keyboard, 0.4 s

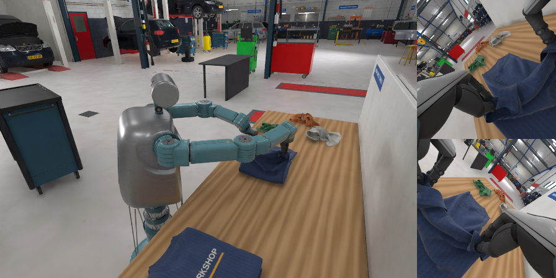R 396 655 1112, 3 100 6, 42 -7 91, 2, tips 14 32 125, 21 47 125, 4 50 126. L 233 656 1209, 3 100 5, -54 6 -84, 1, tips 15 -34 125, 21 -50 125, 4 -50 126. Base. Camera 1623, -1 45 89, 100 3 0

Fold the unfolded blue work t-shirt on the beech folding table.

R> x2 L> x1 B 71 67 0.1
